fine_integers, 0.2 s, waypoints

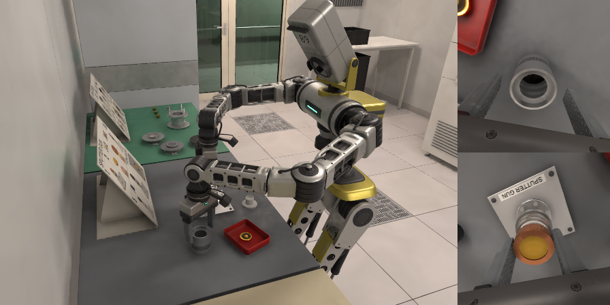R 487 12 125, 0 0 -100, 9 100 0, 47. L 558 234 72, 0 0 -100, 81 59 0, 82. Base. Camera 680 1051 740, -22 -87 -45, -97 24 0
48663,1218,12548,1397,31339,-40,4687,55789,23385,7196,14220,28006,-11,8191,0,0,0

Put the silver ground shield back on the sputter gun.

48682,1200,12566,8523,30197,-56,3699,55758,23419,4978,14211,27995,-1,8192,-17,1,-1
